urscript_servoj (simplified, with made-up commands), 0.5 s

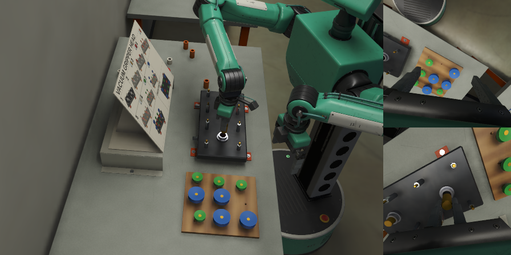R joints 107 6 -102 96 -74 79 -56, 493 95 116, 0 0 -100, 59 81 0, 21. L joints -8 120 24 120 123 -87 38, 424 382 264, 0 0 -100, 0 100 0, 110. Torso joints 581. Base. Camera 945 1016 1151, -23 -65 -72, -96 28 5
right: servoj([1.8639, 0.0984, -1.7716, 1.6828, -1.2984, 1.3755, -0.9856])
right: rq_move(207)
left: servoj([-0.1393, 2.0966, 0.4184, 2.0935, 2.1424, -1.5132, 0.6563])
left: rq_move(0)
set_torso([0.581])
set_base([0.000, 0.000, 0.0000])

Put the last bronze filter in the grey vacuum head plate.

right: servoj([1.8644, 0.1037, -1.7719, 1.6893, -1.2992, 1.3753, -0.9844])
right: rq_move(228)
set_base([0.000, 0.000, 0.0004])
